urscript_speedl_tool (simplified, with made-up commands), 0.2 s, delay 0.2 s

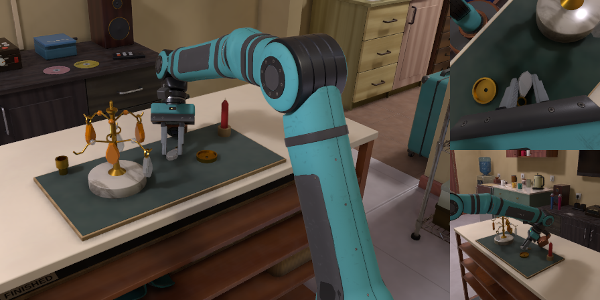R -118 586 1099, 1 82 -57, -100 0 -2, 29. Camera 615, 1 47 88, 100 -3 0

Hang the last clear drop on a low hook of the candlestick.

speedl(in_tool([0.120, 0.090, -0.106, -0.01, -0.49, 0.28]), a=5)
rq_move(197)
